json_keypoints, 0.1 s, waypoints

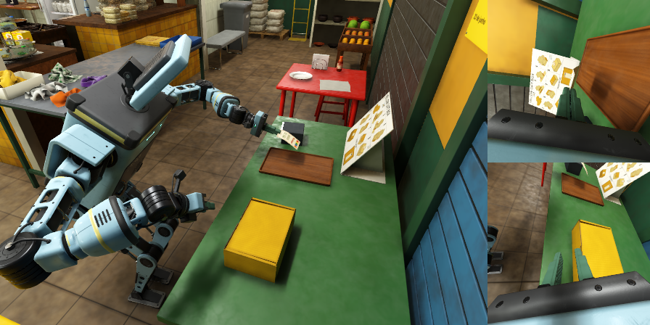R 474 -255 174, 35 69 -63, 87 1 50, 24. L 630 330 142, 96 -15 -25, -25 3 -97, 0. Base. Camera 717 -888 810, -16 81 -57, 98 21 1
{"right": {"points": [431.5, -338.2, 249.6, 454.9, -255.5, 163.0, 493.2, -255.1, 185.0]}, "left": {"points": [515.5, 347.9, 172.1, 627.9, 330.8, 132.4, 632.9, 330.1, 152.0]}, "base": [0.0, 0.0, 0.000]}

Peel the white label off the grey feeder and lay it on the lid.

{"right": {"points": [431.2, -337.6, 248.6, 455.0, -254.1, 162.8, 493.2, -253.8, 185.1]}, "left": {"points": [515.8, 348.0, 172.2, 628.0, 331.1, 131.9, 633.1, 330.6, 151.4]}, "base": [-4.2, -28.4, -0.031]}
